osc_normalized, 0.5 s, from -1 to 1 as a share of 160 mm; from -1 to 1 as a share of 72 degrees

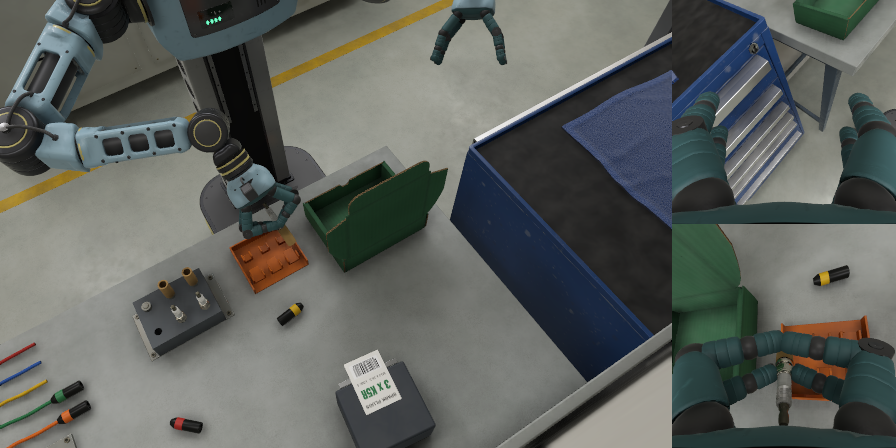R 521 -129 85, 67 18 -72, 0 -97 -24, 0, tips 19 -6 104, 19 4 102, -19 13 108, -19 -13 109. L 391 380 140, 63 -49 -60, -73 -65 -22, 112, tips 19 66 131, 19 -66 131, -19 -66 131, -19 66 131. Base. Camera 1015 -265 935, -46 23 -86, 51 86 -5

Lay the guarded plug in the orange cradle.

[0.000, 0.000, 0.000, 0.000, 0.000, 0.000, 0.84, 0.000, -0.102, 0.087, 0.000, 0.130, 0.121, 0.000, 0.124, 0.122, 0.000, -0.124, 0.122, 0.000, 0.000, 0.000, 0.000, 0.000, 0.000, -1.00, 0.000, 0.000, 0.000, 0.000, 0.000, 0.000, 0.000, 0.000, 0.000, 0.000, 0.000, 0.000, 0.000, 0.000, 0.000]
